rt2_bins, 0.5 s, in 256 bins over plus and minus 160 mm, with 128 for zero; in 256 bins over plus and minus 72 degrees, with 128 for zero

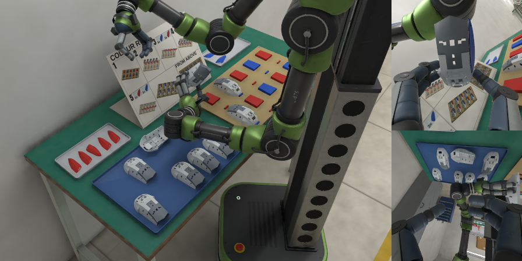R 541 -45 313, -35 54 -77, -55 -78 -30, 38, tips 0 -28 130, 12 28 131, -12 26 131. L 377 -123 168, 4 -97 23, -63 -20 -75, 59, tips 0 38 145, 12 -37 146, -12 -39 146. Base. Camera 292 1016 1050, 4 -71 -70, -100 -6 0

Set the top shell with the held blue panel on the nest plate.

0 155 149 142 116 126 134 203 128 133 126 128 124 127 128 124 127 106 103 120 141 142 140 167 128 128 128 128 128 128 128 128 128 128 128 128
